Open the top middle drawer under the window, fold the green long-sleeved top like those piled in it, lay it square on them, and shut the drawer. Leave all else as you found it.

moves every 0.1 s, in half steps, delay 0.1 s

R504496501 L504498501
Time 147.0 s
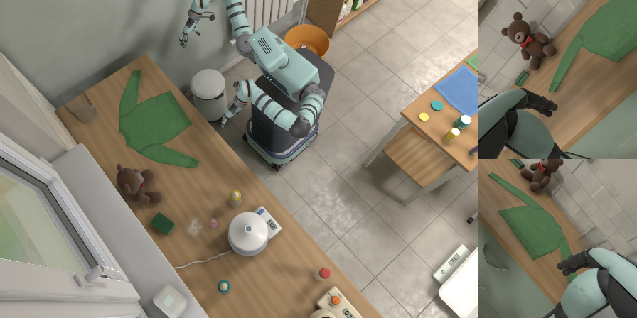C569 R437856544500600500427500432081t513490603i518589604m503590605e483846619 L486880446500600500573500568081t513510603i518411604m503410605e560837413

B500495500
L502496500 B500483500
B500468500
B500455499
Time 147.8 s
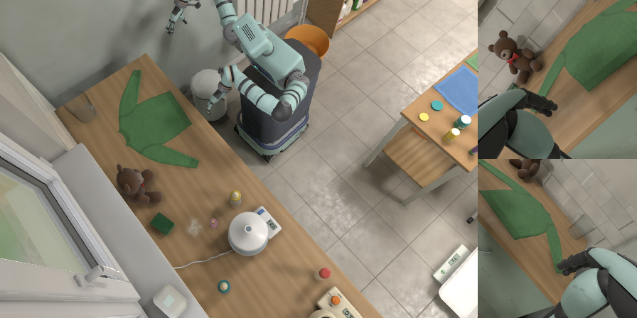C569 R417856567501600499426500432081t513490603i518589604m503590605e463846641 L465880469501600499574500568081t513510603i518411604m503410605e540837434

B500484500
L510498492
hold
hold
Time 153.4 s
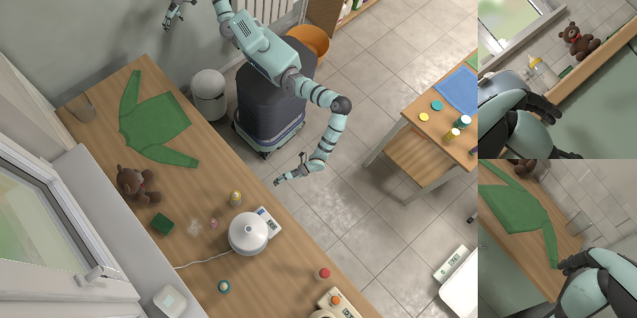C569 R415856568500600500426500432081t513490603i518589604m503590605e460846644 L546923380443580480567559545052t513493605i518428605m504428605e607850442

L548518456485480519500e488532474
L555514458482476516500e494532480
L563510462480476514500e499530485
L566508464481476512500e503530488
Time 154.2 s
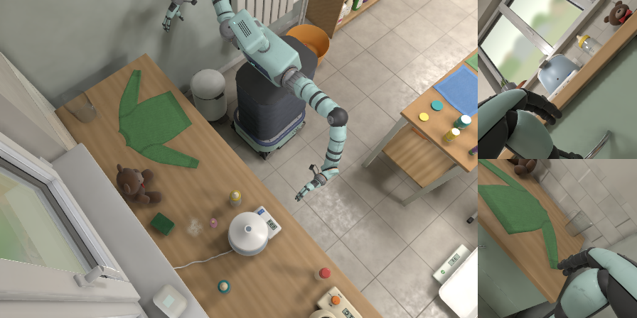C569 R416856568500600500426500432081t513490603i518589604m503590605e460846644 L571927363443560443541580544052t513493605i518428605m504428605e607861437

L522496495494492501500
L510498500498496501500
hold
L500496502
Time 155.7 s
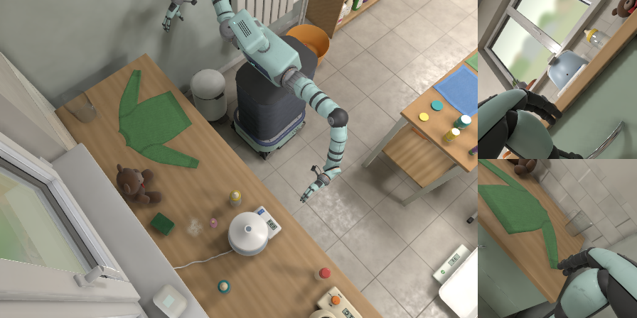C569 R415856568500600500426500432081t513490603i518589604m503590605e460846644 L573929360445557440539582542051t513492605i518429605m504429605e609864437

L466538453500504500500t500496500i500505500m500505500
L466538455t500496500i500504500m500504500
L468534462500502500500m500501500
L471528468t501484498i500510499m500505499
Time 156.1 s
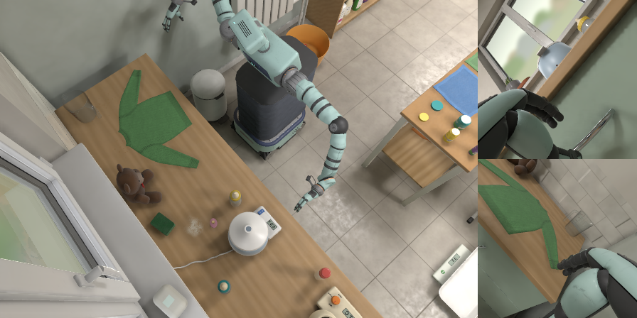C569 R416856568500600500427500432081t513490603i518589604m503590605e460846644 L565938350443557441540582541040t513487605i518435605m504434605e612882435

L473524475t500498500i500502500m500501500
L476520478i500498500
L478518480
L479516483
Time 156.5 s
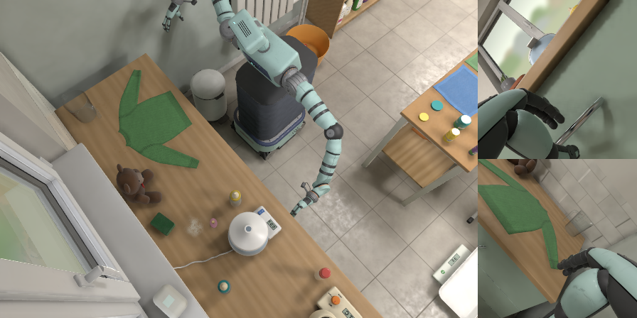C569 R415856568500600500426500432081t513490603i518589604m503590605e460846644 L560943344443557441540582541036t513484605i518436605m504436605e608893433

L488508491
L497500497t500501500
hold
hold
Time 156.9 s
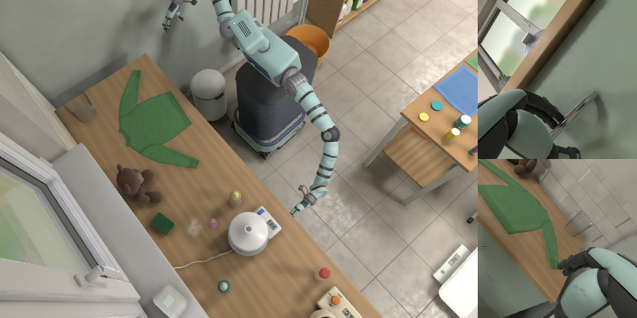C569 R415856568500600500426500432081t513490603i518589604m503590605e460846644 L558945342443557441540582541037t513486605i518436605m504435605e606896433

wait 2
L500496502t500495500i500505500m500505500
L498496500
L496496499t500495500i500505500m500505500
L496496499t500495500i500505500m500499500
L498496500t500496500i500505500m500499500
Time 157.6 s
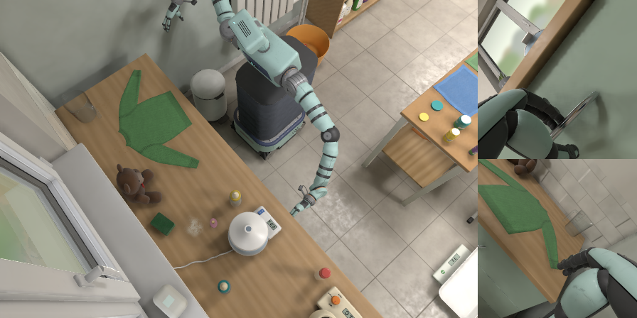C569 R415856568500600500426500432081t513490603i518589604m503590605e460846644 L557945342443557441540582541028t513481605i518441605m504440605e606896433

Lt500495500i500505500
Lt500495500i500499500
Lt500495500i500499500
Lt500495500
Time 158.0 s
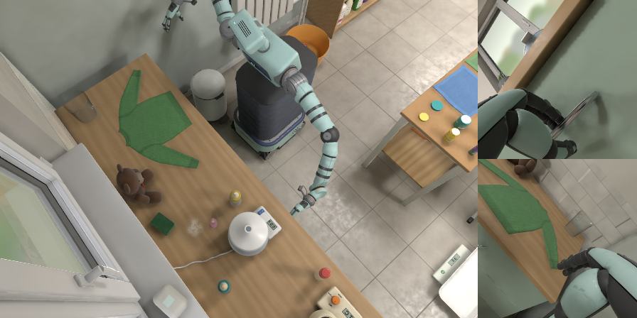C569 R415856568500600500426500432081t513490603i518589604m503590605e460846644 L557945342443557441540582541022t513475605i518442606m504439605e606896432

Lt500495500
Lt500495500
Lt500495500
Lt500495500
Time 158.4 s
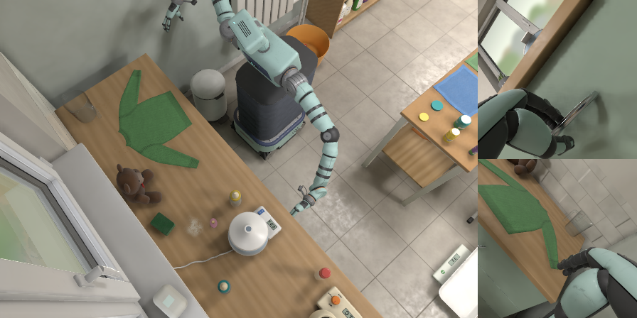C569 R415856568500600500426500432081t513490603i518589604m503590605e460846644 L557945342443557441540582541016t513469605i518442606m504439605e606896433

Lt500495500
Lt500496498i500505499m500503499
Lt501485493i500513496m500507498
Lt503474485i499522492m500512496
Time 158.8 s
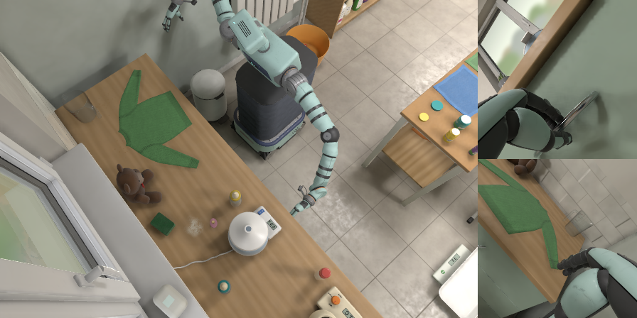C569 R415856568500600500426500432081t513490603i518589604m503590605e460846644 L557945342443557441540582541009t513463604i518443605m504440605e606896432

Lt505469479i499526488m500513495
L506496508i499525489
L512492511t505472481
L519488517t505475483
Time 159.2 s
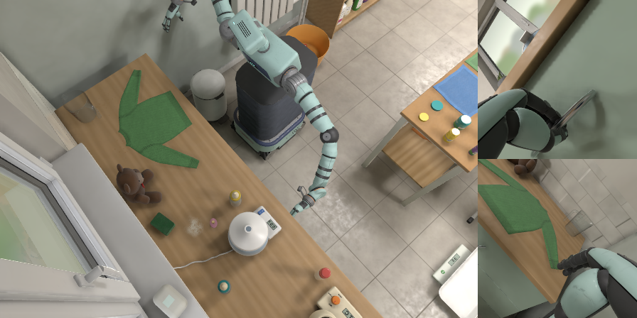C569 R415856567500600500426500432081t513490603i518589604m503590605e461846644 L556946341443558441540582542000t513456601i516448604m503446604e606896432

L524486522t505475483
L529484525t505475482
L533484526
L534484529
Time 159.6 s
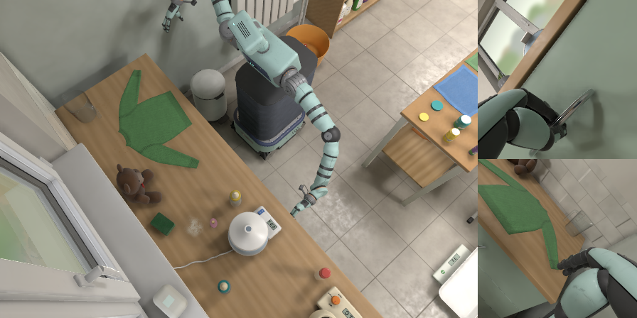C569 R416856568500600500427500432081t513490603i518589604m503590605e461846644 L560946344443558441540581542000t513456601i516451604m503449602e609894434

L532484528t506473481i501519491m500504499
L538486532
L545486537t506472480
L549484543i500520490
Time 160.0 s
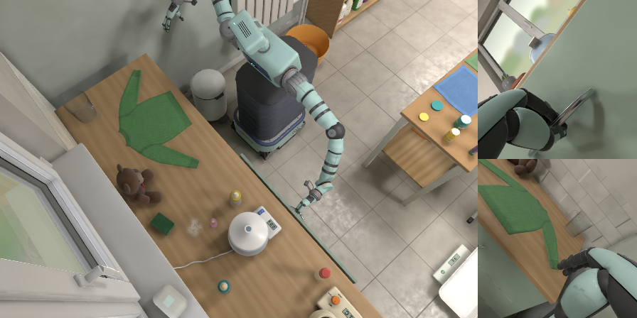C569 R415856567500600500427500432081t513490603i518589604m503590605e461846644 L568946351443558441540582542000t513456601i517451604m503450603e613889437

L551484545
L551484545
L551486545
L551486545
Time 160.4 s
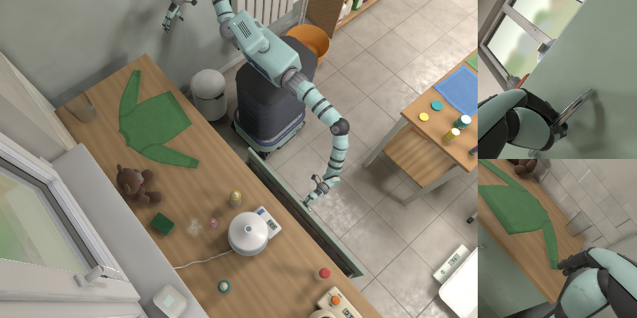C569 R416855568500600500426500432081t513490603i518589604m503590605e461846644 L579946359443558441540582542000t512456601i517451604m503450603e616883439

L551486545t507471479
L551486545i500519491
L551486545
L551486545
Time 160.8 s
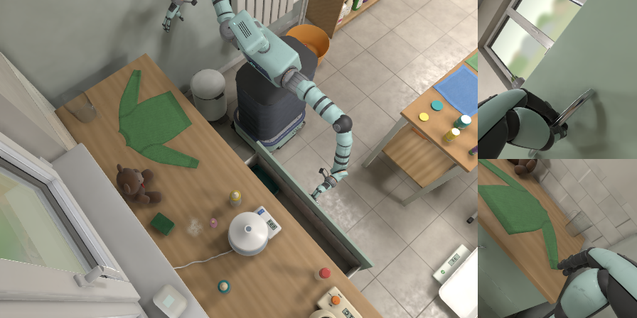C569 R416855568500600500426500432081t513490603i518589604m503590605e461846644 L589946368443558441540582541000t512456601i516451604m503450603e618878441

L551486545
L551486545m501503499
L551486545
L550486547t506471480i501520490m501506497
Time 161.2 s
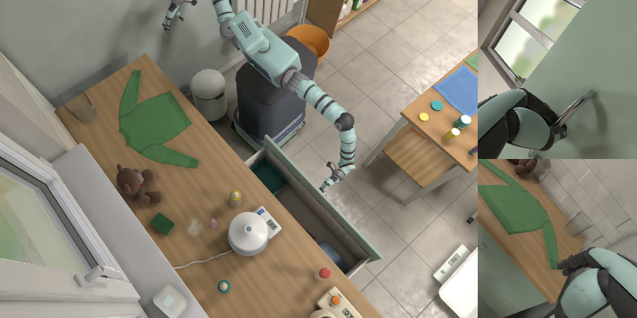C569 R416855567500600500426500432081t513490603i518589604m503590605e461846644 L600946377443558441540582541000t512457602i515452604m504451603e620877442

L551486545m500506497
L546486542
L538488538t507470479
L533488533t507469479
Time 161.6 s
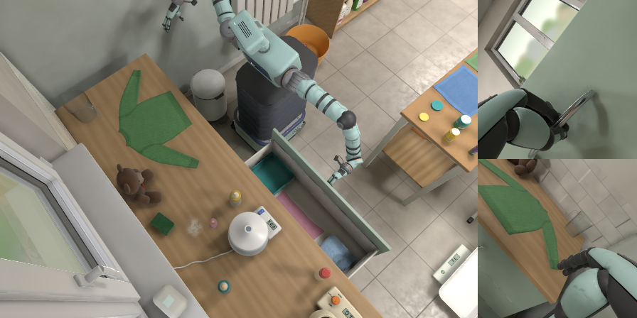C569 R416855568500600500426500432081t513490603i518589604m503590605e461846644 L610946385443557441540582542000t512458602i518454603m504452602e622877445

L528488529t507469478
L516488520
Lt508469478
Lt508469479
